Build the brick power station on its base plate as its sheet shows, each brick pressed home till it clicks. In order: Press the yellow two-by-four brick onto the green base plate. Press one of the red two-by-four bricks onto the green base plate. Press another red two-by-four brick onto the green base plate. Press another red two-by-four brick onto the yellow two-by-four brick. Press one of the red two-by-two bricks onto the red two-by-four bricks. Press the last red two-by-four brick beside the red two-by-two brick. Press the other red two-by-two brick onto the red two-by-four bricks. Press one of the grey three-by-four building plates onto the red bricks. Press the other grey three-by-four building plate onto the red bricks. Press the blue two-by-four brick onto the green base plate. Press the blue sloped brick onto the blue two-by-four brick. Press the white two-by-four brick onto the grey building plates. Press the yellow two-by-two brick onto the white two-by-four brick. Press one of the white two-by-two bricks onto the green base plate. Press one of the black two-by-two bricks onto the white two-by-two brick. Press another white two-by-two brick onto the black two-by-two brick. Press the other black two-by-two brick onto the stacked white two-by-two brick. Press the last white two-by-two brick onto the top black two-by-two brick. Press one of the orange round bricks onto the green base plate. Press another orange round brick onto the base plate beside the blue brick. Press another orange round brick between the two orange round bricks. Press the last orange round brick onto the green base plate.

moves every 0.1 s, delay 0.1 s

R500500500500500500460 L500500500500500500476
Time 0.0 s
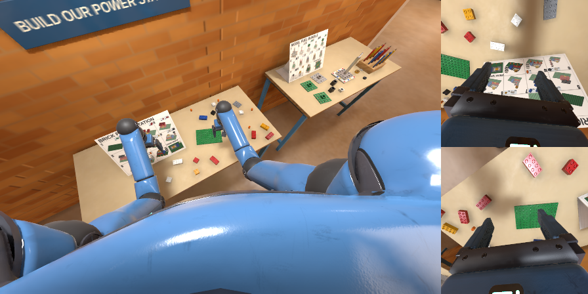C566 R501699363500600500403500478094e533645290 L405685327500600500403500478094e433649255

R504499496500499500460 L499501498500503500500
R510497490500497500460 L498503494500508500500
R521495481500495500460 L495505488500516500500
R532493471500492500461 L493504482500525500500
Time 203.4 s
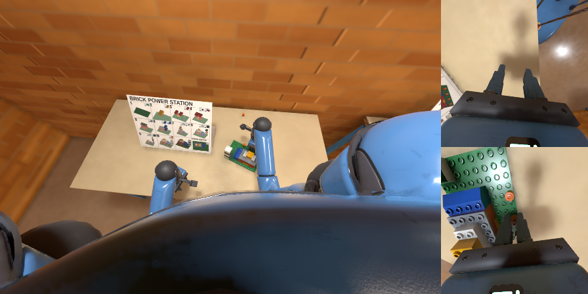C566 R543696337500600500547500588014e548653259 L450687283500600500453500412041e440650207

hold
R500501500
R500502500
R500502500
R500502500
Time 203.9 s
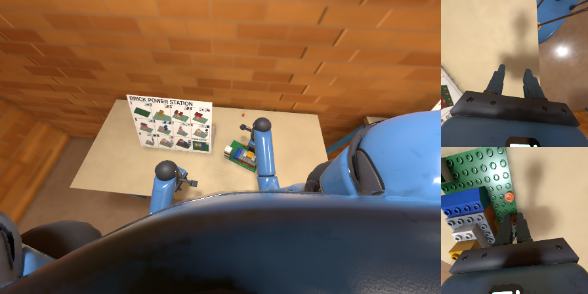C566 R543697337500600500547500588014e548653259 L450687283500600500453500412041e440650207

R501501500
hold
R501502500
R500503499
R500504500
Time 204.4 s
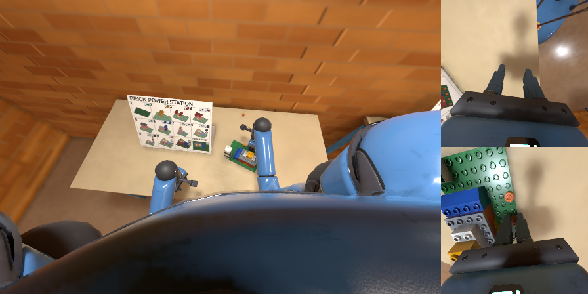C566 R543697338500600500547500588014e548653259 L450687283500600500453500412041e440650207

R500505500
R500505500
R500505500
hold
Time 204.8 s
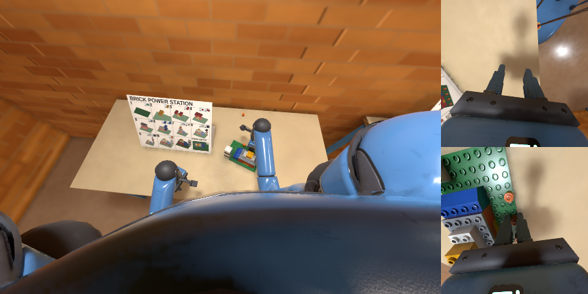C566 R543698338500600500547500588014e548653259 L450687284500600500453500412041e440650207

hold
R500503500
R500501500500500500511
R500500500
hold
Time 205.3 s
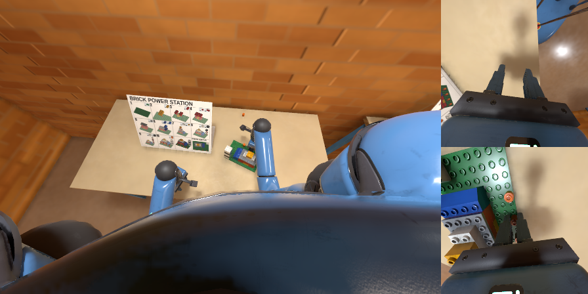C566 R543698337500600500547500588014e548653259 L450687283500600500453500412041e440650207

hold
R500498500
R500491500
R500485500
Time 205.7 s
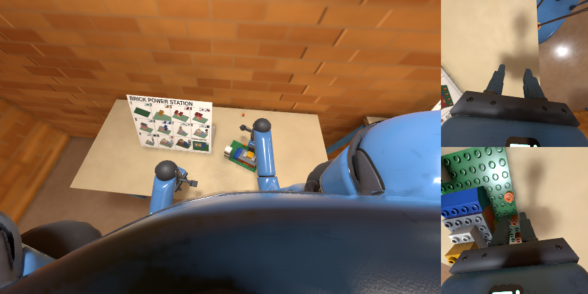C566 R543697337500600500547500588025e548653259 L450687283500600500453500412041e440650207

R500486500
R500489502500500500506
R499492509
R497494519
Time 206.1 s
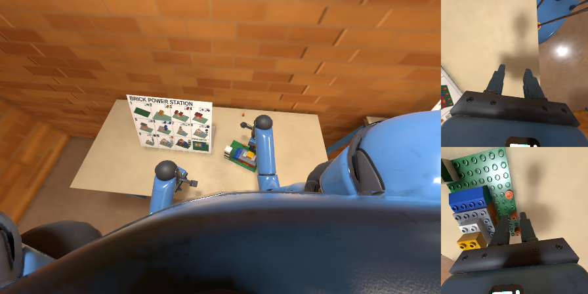C566 R543692338500600501547500588025e548653260 L450687283500600500453500412041e440650207

R495493535
R494492549 L500500500
R494492554
R493494554
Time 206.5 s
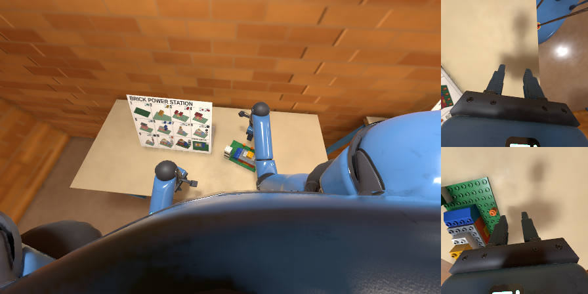C566 R541689355500600500547500588031e547651275 L450687283500600500453500412041e439650207

R493496554
R494499554
R494502554
R493504553
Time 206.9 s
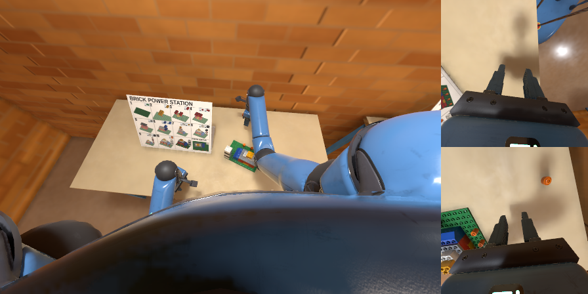C566 R537688382500600499547500588031e544639304 L450687283500600500453500412041e439650207

R494504545
R496504535
R498503523
R499501512
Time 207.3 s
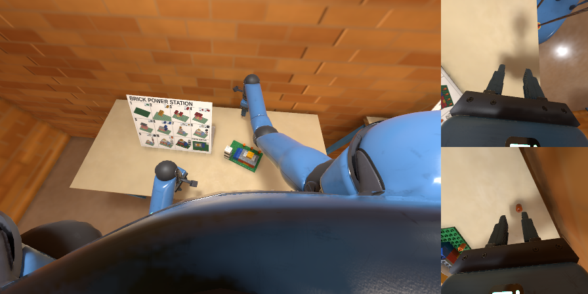C566 R536689397500600499547500588031e543628317 L450687283500600500453500412041e440650207

R499501505
hold
hold
R500501500
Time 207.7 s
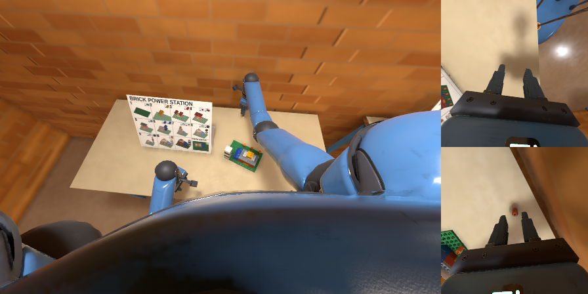C566 R535690400500600500547500588031e542625320 L450687283500600500453500412041e439650207

hold
hold
R501512500
R501523500
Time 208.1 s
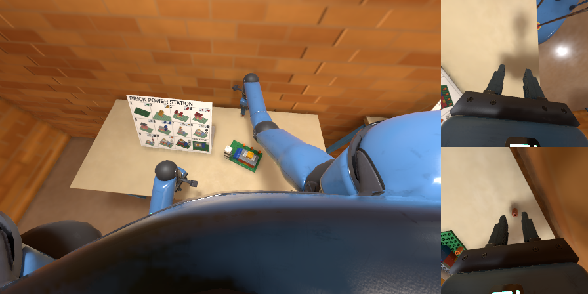C566 R535691400500600500547500588031e542625320 L450687283500600500453500412041e440650207

R500521500
R500513501
R500507500
R500503500500500500469
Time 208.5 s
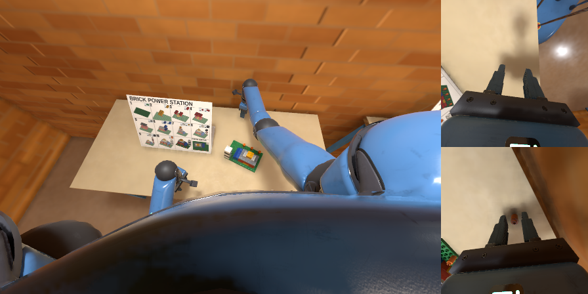C566 R535699400500600500547500588031e542623322 L450687283500600500453500412041e440650207

hold
hold
hold
hold
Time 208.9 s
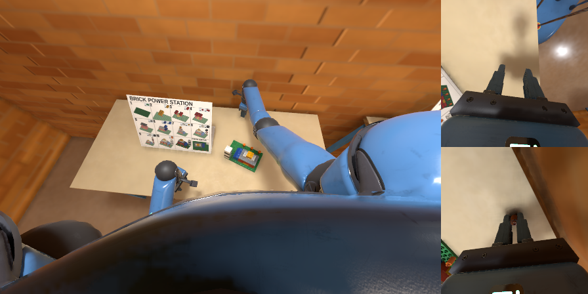C566 R535699400500600500547500588015e542623322 L450687283500600500453500412041e440650207

hold
R500499500
R500492500
R500485498
R498481491
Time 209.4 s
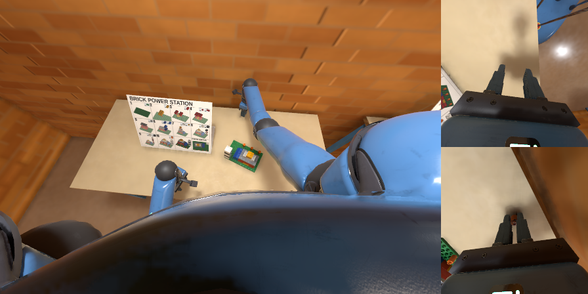C566 R535696400500600500547500588014e542624321 L450687283500600500453500412041e440650207

R495480480
R490484465
R487490452
R486495446
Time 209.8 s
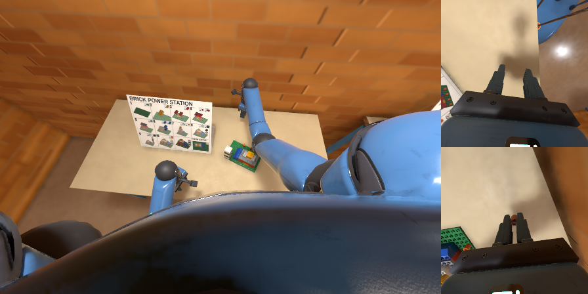C566 R532690389500600501547499588014e542633311 L450687283500600500453500412041e439650207

R485498444
R485502443
R485505444
R488506452
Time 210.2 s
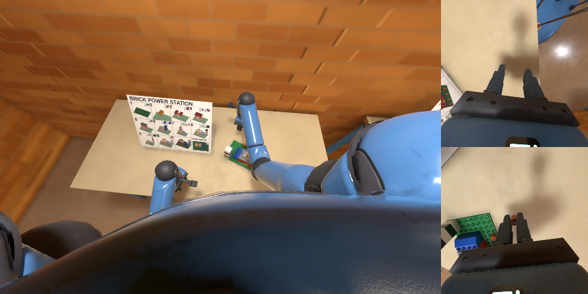C566 R525689361500600501547499588014e542648284 L450687283500600500453500412041e440650207

R490506462
R493504474
R496503486
R498506494
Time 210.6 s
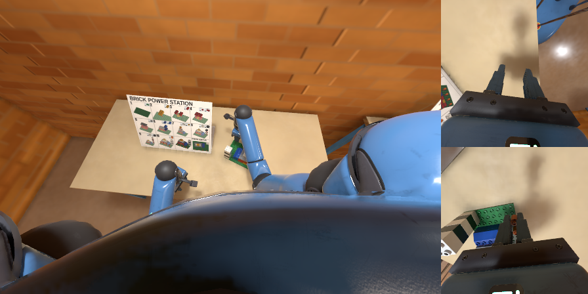C566 R522691349500600500547500588014e543651274 L450687283500600500453500412041e440650207

R500509498
R500509500
R500508500
R500506500
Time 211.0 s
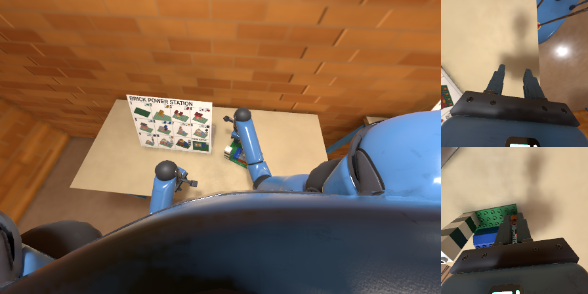C566 R522695349500600500547500588014e543651273 L450687283500600500453500412041e440650207

R500503500
R500502500
hold
hold
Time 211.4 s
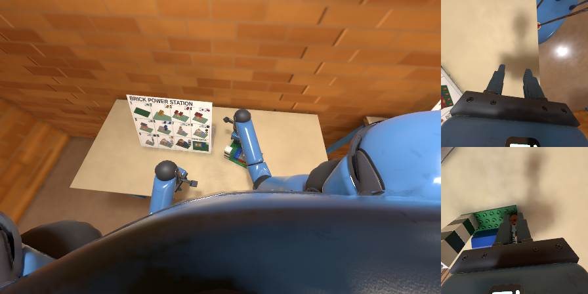C566 R522696349500600500547500588014e543651273 L450687283500600500453500412041e440650207

hold
R500500501
R500501501
R500502501
R500502500
hold
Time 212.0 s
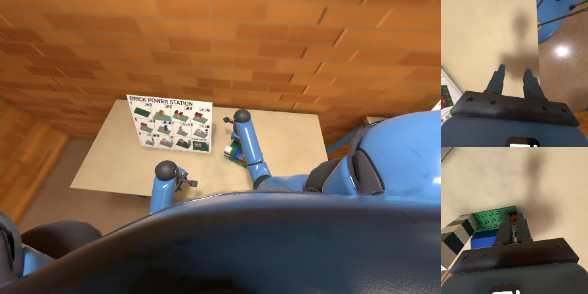C566 R522697349500600500547500588014e543651273 L450687283500600500453500412041e440650207

R501501500
R501502499
R500502499
R500504499
R500506499
R500508500
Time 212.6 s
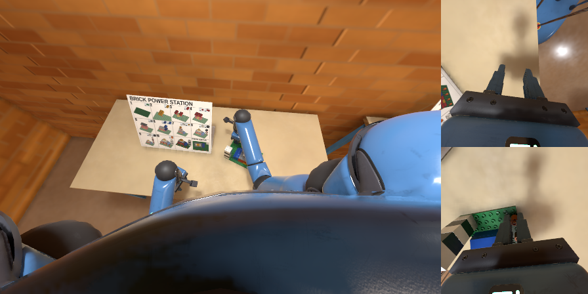C566 R522697349500600500547500588014e543651273 L450687283500600500453500412041e440650207

R500509500
hold
hold
R500505499
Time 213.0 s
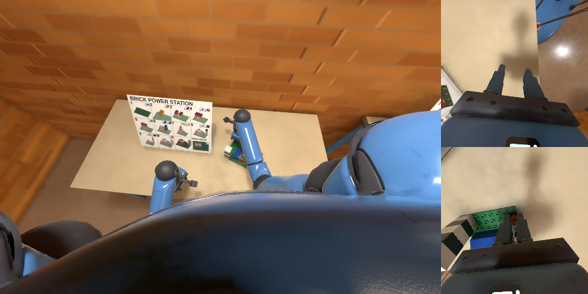C566 R522697350500600500547500588014e543651274 L450687284500600500453500412041e440650208

R500501499
R500499499
R500498499
hold
